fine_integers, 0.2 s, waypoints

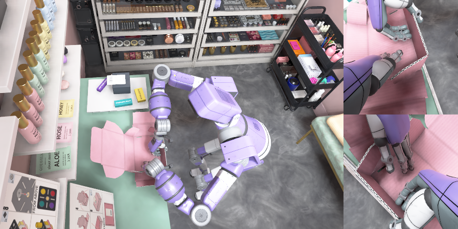R 406 13 846, -44 5 -89, 87 25 -42, 28, tips 16 20 125, 21 65 125, 4 63 126, -12 59 122. L 470 158 850, -9 38 -92, -24 89 39, 32, tips 56 -104 75, 26 -143 97, 5 -157 97, -17 -142 101. Base. Camera 566 588 2180, -17 -51 -84, -98 18 8
40649,1333,84591,-16883,-21435,3413,2849,1575,2028,12455,2144,6491,12505,365,6264,12551,-1212,5865,12171,46984,15804,85010,3932,-30127,-6154,3161,5587,-10367,7461,2636,-14322,9668,481,-15734,9676,-1712,-14194,10135,0,0,0

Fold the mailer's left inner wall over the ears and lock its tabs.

40764,1209,84869,-17455,-21370,3045,2743,1571,2027,12455,2145,6424,12492,370,6274,12543,-1213,5857,12173,46924,16004,84639,3901,-29912,-6607,2899,5589,-10413,7488,2632,-14334,9655,394,-15176,10336,-1747,-14473,9764,-3,0,-3
